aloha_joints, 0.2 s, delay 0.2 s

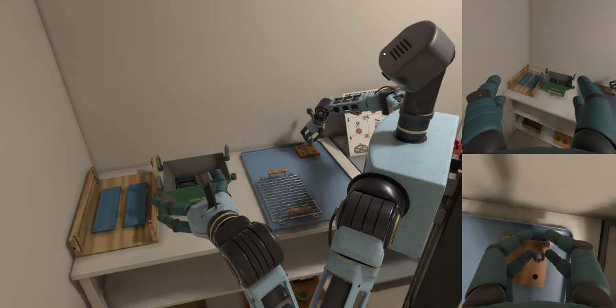R joints 52 73 -73 66 -107 46 -53, 508 -614 63, 34 -25 -91, -59 -81 0, 16, tips 19 -17 131, 19 16 131, -19 18 131, -19 -17 131. L joints -1 42 68 132 -80 89 -97, 368 393 490, 88 -43 -21, -43 -90 6, 112, tips 19 66 131, 19 -66 131, -19 -66 131, -19 66 131. Torso joints 797. Base. Camera 13 743 897, 49 -68 -54, -83 -55 -6
[-0.010, 0.736, 1.193, 2.296, -1.399, 1.551, -1.696, 1.00, 0.019, 0.066, 0.131, 0.019, -0.066, 0.131, -0.019, -0.066, 0.131, -0.019, 0.066, 0.131, 0.909, 1.283, -1.274, 1.160, -1.873, 0.811, -0.932, 0.15, 0.019, -0.017, 0.131, 0.019, 0.016, 0.131, -0.019, 0.018, 0.131, -0.019, -0.017, 0.131, 0.797, 0.000, 0.000, 0.000]

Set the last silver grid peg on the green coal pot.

[-0.010, 0.736, 1.193, 2.296, -1.399, 1.551, -1.696, 1.00, 0.019, 0.066, 0.131, 0.019, -0.066, 0.131, -0.019, -0.066, 0.131, -0.019, 0.066, 0.131, 0.909, 1.282, -1.274, 1.160, -1.874, 0.812, -0.931, 0.06, 0.019, -0.012, 0.130, 0.019, 0.009, 0.129, -0.019, 0.010, 0.129, -0.019, -0.010, 0.129, 0.797, 0.000, 0.000, 0.000]
